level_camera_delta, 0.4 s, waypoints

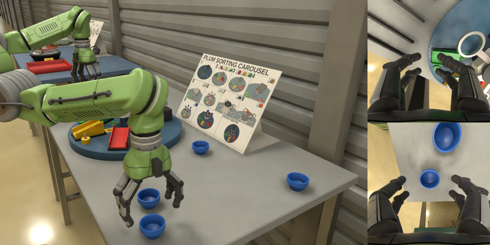R -74 413 522, 0 100 1, 85 0 52, 92, tips 19 -54 147, 18 54 147, -18 54 146, -18 -54 147. L -394 326 1187, 0 100 0, 89 0 -46, 31, tips 19 24 147, 18 -23 146, -18 -24 147, -18 23 147. Base. Camera 489, 0 39 92, 100 0 0

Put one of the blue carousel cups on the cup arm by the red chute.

R503531501500500500472t500514500i500484500m500483500r500516500 L500500500500500500501t500501500i500500500m500500500r500500500 B500500500
